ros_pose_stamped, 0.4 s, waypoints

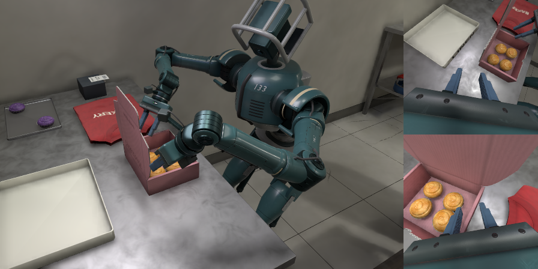R 500 -114 942, 64 30 -71, 56 -81 16, 40. L 581 239 1069, 31 -59 -75, -93 -36 -10, 40. Base. Camera 818 864 1596, -41 -72 -55, -87 49 1
right_pose: {position: {x: 0.5002, y: -0.1145, z: 0.9425}, orientation: {x: -0.872, y: -0.303, z: -0.381, w: 0.042}}
right_gripper: {position: 0.0399}
left_pose: {position: {x: 0.5812, y: 0.2388, z: 1.0690}, orientation: {x: 0.761, y: -0.543, z: 0.316, w: 0.162}}
left_gripper: {position: 0.0397}
base: {forward: 0.0000, left: 0.0000, turn_left: 0.000}

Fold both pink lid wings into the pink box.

right_pose: {position: {x: 0.5183, y: -0.1656, z: 0.9740}, orientation: {x: -0.794, y: -0.495, z: -0.331, w: 0.120}}
right_gripper: {position: 0.0397}
left_pose: {position: {x: 0.5639, y: 0.2229, z: 1.0814}, orientation: {x: 0.721, y: -0.665, z: 0.155, w: 0.121}}
base: {forward: 0.0000, left: 0.0001, turn_left: 0.000}
